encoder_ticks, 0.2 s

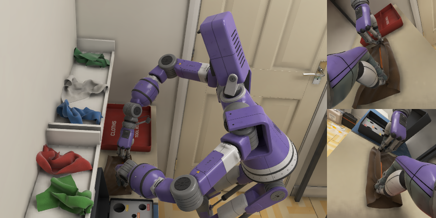R joints 110 39 -111 92 107 -28 -39, 507 -61 38, 1 4 -100, 25 97 4, 0, tips 14 41 125, 23 46 124, 3 49 126, -13 47 122. L joints 99 48 -95 94 100 -37 -42, 502 109 39, 1 -4 -100, -27 96 -4, 0, tips 11 -42 124, 20 -48 125, 4 -49 126, -13 -47 122. Torso joints 376. Base. Camera 472 1266 1305, -7 -80 -59, -100 1 9
3304,2496,783,3094,3264,1730,1608,0,14,41,125,23,46,124,3,49,126,-13,47,122,3176,2595,967,3116,3187,1623,1575,0,11,-42,124,20,-48,125,4,-49,126,-13,-47,122,376,0,0,2048

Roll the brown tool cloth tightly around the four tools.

3296,2491,794,3077,3274,1721,1591,0,16,60,117,20,37,121,4,41,122,-13,47,122,3173,2589,974,3100,3196,1617,1561,0,17,-60,117,20,-38,121,5,-44,123,-13,-47,122,376,0,0,2048
